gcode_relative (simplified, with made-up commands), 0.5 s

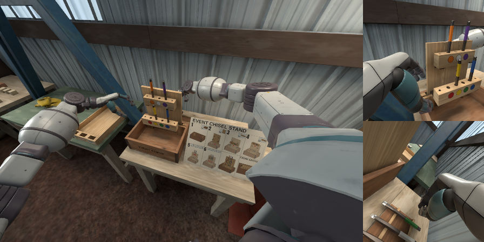R 864 -405 126, 25 5 -97, 69 69 21, 0, tips 21 50 153, 30 65 155, 6 66 154. L 809 -77 259, -30 -56 -77, -53 77 -36, 69, tips 21 -13 153, 30 -102 154, 6 -103 154. Base. Head -32 44. Camera 121 -44 735, 61 -38 -69, -53 -85 0

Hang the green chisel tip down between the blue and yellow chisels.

T1 G91 G1 X2.7 Y-4.9 Z-43.5 A3.4 B4.5 C-2.8 S17.1
T1 M100 (thumb) -0.9 -13.7 1.1
T1 M100 (index) 0.2 14.7 0.6
T1 M100 (middle) 0.0 10.3 -0.1
T2 G91 G1 X0.0 Y0.0 Z0.0 A0.0 B0.0 C0.0 S69.2
